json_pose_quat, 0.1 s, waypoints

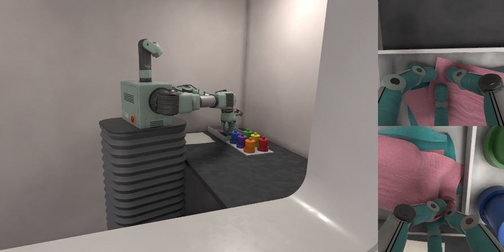R 634 45 931, 15 2 -99, -67 -73 -12, 5, tips 0 -1 144, -13 8 141, -15 -3 139. L 749 193 911, 34 8 -94, 24 -97 1, 15, tips 0 16 147, 13 -8 146, -14 -7 147. Base. Camera -479 -1257 1396, 50 83 -24, 86 -52 1
{"right": {"position": [0.634, 0.045, 0.931], "rotation": [0.037, -0.927, 0.366, -0.067], "gripper": 0.005, "thumb": [0.000, -0.001, 0.144], "index": [-0.013, 0.008, 0.141], "middle": [-0.015, -0.003, 0.139]}, "left": {"position": [0.749, 0.193, 0.911], "rotation": [0.017, -0.976, -0.122, -0.179], "gripper": 0.015, "thumb": [0.000, 0.016, 0.147], "index": [0.013, -0.008, 0.146], "middle": [-0.014, -0.007, 0.147]}, "base": [0.000, 0.000, 0.000]}

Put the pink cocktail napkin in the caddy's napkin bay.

{"right": {"position": [0.635, 0.045, 0.931], "rotation": [0.038, -0.926, 0.369, -0.074], "gripper": 0.014, "thumb": [0.000, 0.014, 0.133], "index": [-0.025, -0.015, 0.125], "middle": [0.000, 0.000, 0.134]}, "left": {"position": [0.749, 0.198, 0.909], "gripper": 0.020, "index": [0.014, -0.008, 0.147], "middle": [-0.018, -0.013, 0.149]}}
